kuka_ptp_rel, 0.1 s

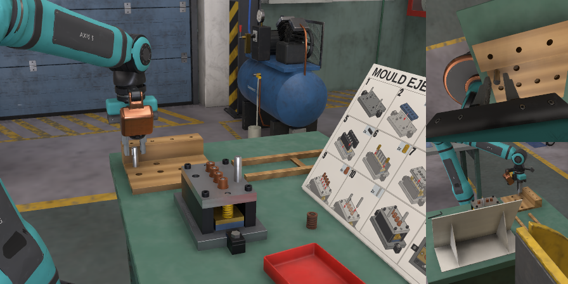R joints -53 -24 131 0 73 142, 265 270 58, 0 0 -100, 100 2 0, 27. Camera 171 -744 431, 26 91 -34, 96 -27 -1

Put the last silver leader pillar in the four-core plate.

PTP_REL {A1 0.11, A2 0.07, A3 -0.11, A4 0.06, A5 0.12, A6 -0.13}
GRIP(0.0)
